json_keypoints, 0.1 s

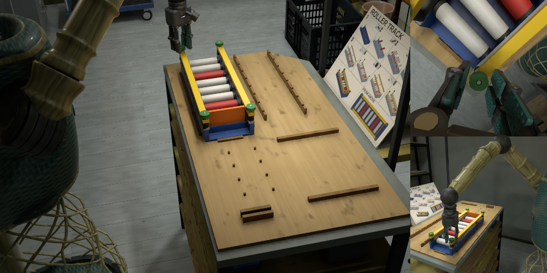R 673 272 120, 1 0 -100, -98 -22 0, 36. Base. Camera 11 -1339 989, 33 73 -60, 89 -45 -5
{"arm": {"points": [672.9, 272.6, 239.9, 700.6, 278.4, 120.0, 646.4, 266.2, 119.8]}, "base": [0.0, 0.0, 0.000]}

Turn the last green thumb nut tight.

{"arm": {"points": [672.3, 273.3, 239.7, 698.9, 283.1, 119.8, 647.1, 263.0, 119.6]}}
